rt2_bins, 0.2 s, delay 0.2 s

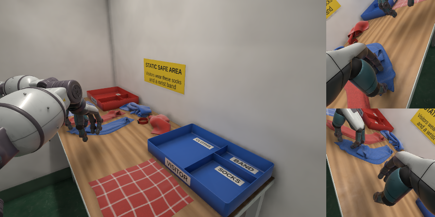R 513 -136 90, 0 0 -100, 75 66 0, 44, tips 21 26 153, 30 90 155, 6 90 154. L 490 115 24, -1 0 -100, -80 60 1, 40, tips 21 -28 153, 30 -87 155, 6 -89 155. Base. Camera 382 -884 477, 54 76 -36, 82 -57 1

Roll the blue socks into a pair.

0 128 128 128 128 128 128 160 128 128 128 128 128 128 128 128 128 128 128 126 128 128 128 170 128 128 128 128 128 128 128 129 128 128 128 128
